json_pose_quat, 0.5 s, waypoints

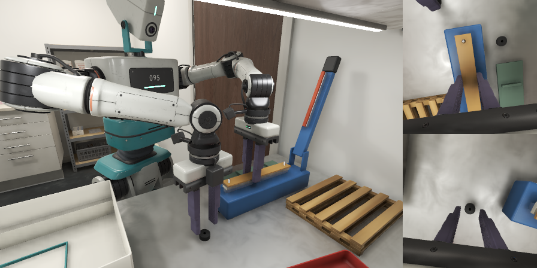R 525 -198 48, 0 0 -100, 25 97 0, 42. L 550 4 92, 0 -1 -100, -91 41 0, 31. Base. Camera 759 -511 398, -58 75 -31, 79 61 -1
{"right": {"position": [0.525, -0.198, 0.048], "rotation": [0.002, 0.124, 0.992, -0.002], "gripper": 0.042}, "left": {"position": [0.550, 0.004, 0.092], "rotation": [0.002, 0.544, -0.839, 0.003], "gripper": 0.031}, "base": [0.000, 0.000, 0.000]}

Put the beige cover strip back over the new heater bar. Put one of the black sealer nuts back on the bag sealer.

{"left": {"position": [0.550, 0.004, 0.087], "rotation": [0.000, 0.544, -0.839, 0.002], "gripper": 0.046}}
